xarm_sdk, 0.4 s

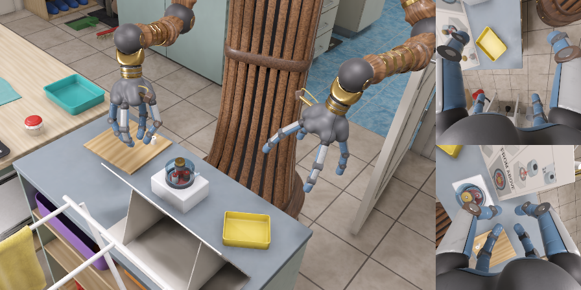R 692 -237 246, 31 14 -94, 8 -99 -12, 46, tips 0 -33 179, 33 0 179, 0 33 179, -33 0 179. L 633 246 264, 9 -25 -96, -97 -23 -3, 195, tips 0 110 179, 110 0 179, 0 -110 179, -110 0 179. Camera 1584 241 1069, -74 -19 -64, -29 95 5
right.set_servo_cartesian([691.6, -237.0, 245.9, -172.8, -18.3, 2.5])
right.set_gripper_position(200)
right.move_thumb(0.0, -32.9, 179.2)
right.move_index(32.6, 0.0, 178.8)
right.move_middle(0.0, 32.7, 178.8)
right.move_ring(-32.6, 0.0, 178.8)
left.set_servo_cartesian([632.8, 246.3, 264.1, -178.3, -15.2, -77.0])
left.set_gripper_position(850)
left.move_thumb(0.0, 109.8, 178.8)
left.move_index(109.9, 0.0, 178.8)
left.move_middle(0.0, -109.9, 178.8)
left.move_ring(-109.9, 0.0, 178.8)

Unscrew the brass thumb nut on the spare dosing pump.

right.set_servo_cartesian([671.5, -181.6, 245.8, -172.3, -20.4, 2.3])
right.set_gripper_position(202)
right.move_thumb(0.0, -33.7, 178.7)
right.move_index(32.4, 0.0, 178.7)
right.move_middle(0.0, 32.5, 178.7)
right.move_ring(-32.4, 0.0, 178.7)
left.set_servo_cartesian([632.8, 246.3, 264.2, -178.2, -15.2, -77.0])
